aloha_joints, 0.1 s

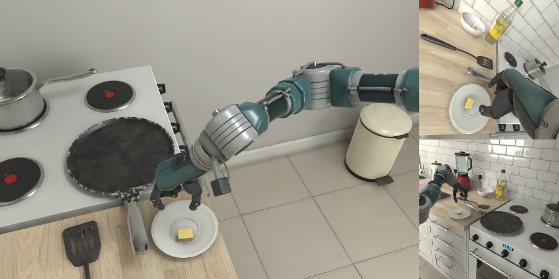R joints 66 13 -72 101 39 -82 51, 526 137 1024, 1 -1 -100, 88 47 0, 32, tips 15 14 124, 16 79 125, 6 44 74, -10 40 66, -21 39 59. Torso joints 774. Camera 238 534 1688, 34 -63 -70, -88 -47 0
[1.144, 0.235, -1.251, 1.763, 0.674, -1.438, 0.883, 0.33, 0.015, 0.014, 0.124, 0.016, 0.079, 0.125, 0.006, 0.044, 0.074, -0.010, 0.040, 0.066, -0.021, 0.039, 0.059, 0.774]

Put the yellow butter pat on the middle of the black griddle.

[1.072, 0.256, -1.296, 1.750, 0.646, -1.317, 0.799, 0.23, 0.015, 0.023, 0.123, 0.016, 0.068, 0.124, 0.006, 0.044, 0.071, -0.010, 0.040, 0.064, -0.021, 0.040, 0.057, 0.774]
